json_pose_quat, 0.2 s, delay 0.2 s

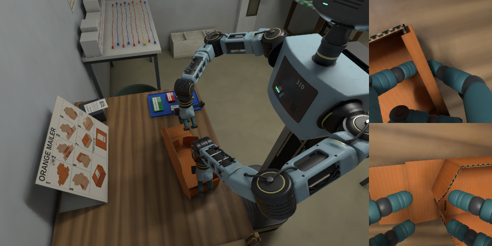R 443 -156 107, -3 17 -98, -15 97 17, 33, tips 18 -25 109, 19 25 110, -19 25 110, -19 -25 109. L 423 127 46, -4 28 -96, 20 94 26, 6, tips 18 1 129, 19 -21 125, -19 21 84, -19 44 131. Base. Camera 581 470 897, -13 -63 -76, -98 19 0
{"right": {"position": [0.443, -0.156, 0.107], "rotation": [0.008, 0.077, -0.993, -0.087], "gripper": 0.033, "thumb": [0.018, -0.025, 0.109], "index": [0.019, 0.025, 0.110], "middle": [-0.019, 0.025, 0.110], "ring": [-0.019, -0.025, 0.109]}, "left": {"position": [0.423, 0.127, 0.046], "rotation": [0.036, -0.096, -0.985, -0.137], "gripper": 0.006, "thumb": [0.018, 0.001, 0.129], "index": [0.019, -0.021, 0.125], "middle": [-0.019, 0.021, 0.084], "ring": [-0.019, 0.044, 0.131]}, "base": [0.000, 0.000, 0.000]}

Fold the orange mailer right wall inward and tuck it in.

{"right": {"position": [0.438, -0.149, 0.094], "rotation": [0.007, 0.073, -0.992, -0.104], "gripper": 0.034, "thumb": [0.019, -0.025, 0.109], "ring": [-0.019, -0.024, 0.109]}, "left": {"position": [0.423, 0.128, 0.045], "rotation": [0.041, -0.108, -0.982, -0.152], "gripper": 0.000, "thumb": [0.018, -0.006, 0.125], "index": [0.019, -0.011, 0.121], "middle": [-0.019, 0.019, 0.090]}}
